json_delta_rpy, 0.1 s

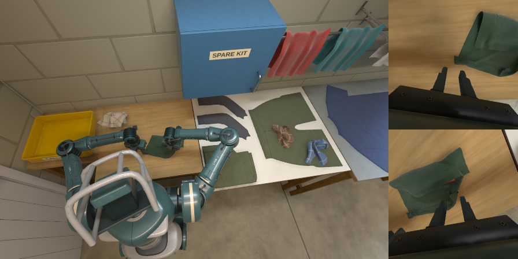R 381 -124 72, 5 4 -100, -33 -94 -5, 33. L 383 77 74, 1 2 -100, -22 -97 -2, 29. Base. Camera -56 -201 1080, 49 -6 -87, -9 -100 2

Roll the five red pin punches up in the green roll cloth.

{"right": {"position": {"x": -0.8, "y": 2.6, "z": 1.1}, "rotation": {"roll": -0.3, "pitch": 1.2, "yaw": 3.2}}, "left": {"position": {"x": -0.2, "y": -0.1, "z": -0.7}, "rotation": {"roll": 0.1, "pitch": -0.2, "yaw": 0.3}}}
